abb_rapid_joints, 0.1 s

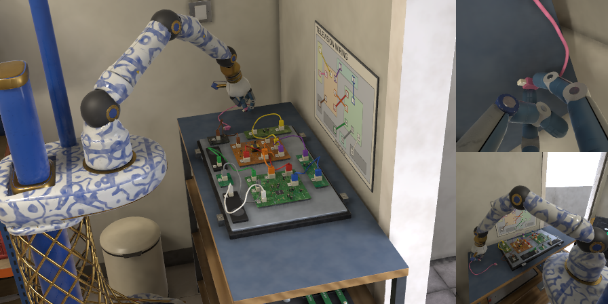R joints -39 56 -2 76 3 26 7, 579 406 38, 30 23 -93, 82 43 37, 19, tips 0 28 102, 12 3 149, -11 3 149. Torso joints 590. Base. Camera 104 -1693 1053, 16 86 -49, 97 -22 -6
MoveAbsJ [-39.2,55.7,-1.9,76.2,3.3,26.1,7.4], vmax, fine, tool0;
g_MoveTo 18.8;
Set_thumb [0.0,28.3,102.4];
Set_index [12.0,2.8,148.6];
Set_middle [-11.2,2.9,148.6];
Set_torso [590.1];
Set_base [0.0,0.0,0.0];

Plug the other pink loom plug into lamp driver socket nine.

MoveAbsJ [-39.2,55.0,-1.9,76.2,3.3,26.8,7.4], vmax, fine, tool0;
g_MoveTo 3.7;
Set_thumb [0.0,28.4,102.2];
Set_index [-0.9,0.7,143.0];
Set_middle [1.7,-0.1,143.0];
